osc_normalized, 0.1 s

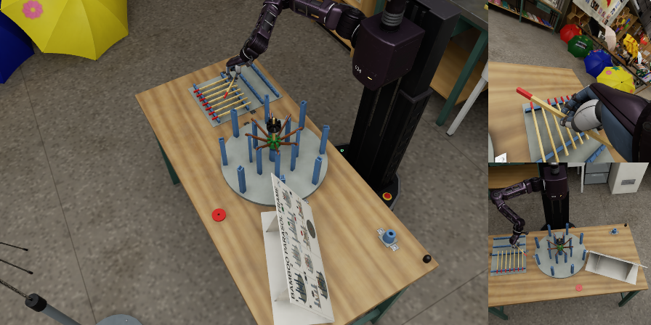R 491 -362 186, 15 10 -98, 60 -80 1, 3, tips 13 32 105, 20 48 105, 6 48 106, -8 35 51, -18 34 46. Base. Camera 1045 763 1310, -26 -52 -81, -85 52 -6

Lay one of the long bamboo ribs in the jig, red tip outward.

[-0.008, 0.128, 0.068, -0.004, 0.013, 0.097, 1.00, 0.000, 0.000, 0.000, 0.000, 0.000, 0.000, 0.000, 0.000, 0.000, 0.000, 0.000, 0.000, 0.000, 0.000, 0.000, 0.000, 0.000, 0.000]
